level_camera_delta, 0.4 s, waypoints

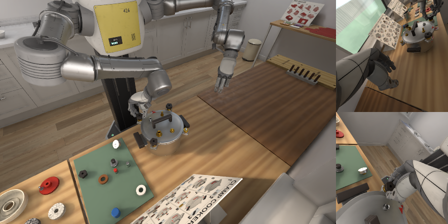R -127 542 517, 0 100 -1, -89 1 45, 27, tips 15 28 134, 26 72 135, 7 71 135, -11 43 71. L 269 471 655, 0 100 0, 30 0 96, 32, tips 15 -27 135, 26 -74 136, 7 -75 136, -11 -43 71. Base. Camera 703, 1 71 71, 100 -2 0

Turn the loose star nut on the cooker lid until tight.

R498500499501607500483t503531490i498484496m499487495r500500495 L500500499500500500499t500500500m500500500r500500500 B500500500
